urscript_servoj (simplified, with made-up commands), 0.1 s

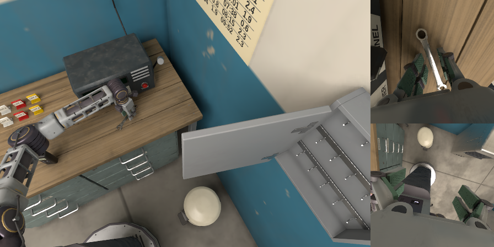R joints 155 29 -113 90 -35 104 -124, 419 -92 599, 0 0 -100, 0 -100 0, 112. L joints 10 65 -6 76 65 -89 -159, 490 671 18, 0 0 -100, 52 -86 0, 34. Torso joints 396. Camera 503 30 1089, 20 38 -90, 89 -45 0
right: servoj([2.7079, 0.5050, -1.9664, 1.5672, -0.6135, 1.8166, -2.1584])
right: rq_move(0)
left: servoj([0.1788, 1.1279, -0.1066, 1.3298, 1.1275, -1.5492, -2.7714])
left: rq_move(178)
set_torso([0.396])

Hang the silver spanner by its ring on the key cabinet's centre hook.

right: servoj([2.7064, 0.5029, -1.9663, 1.5649, -0.6136, 1.8169, -2.1592])
left: servoj([0.1846, 1.1246, -0.1108, 1.3257, 1.1252, -1.5501, -2.7727])
left: rq_move(255)
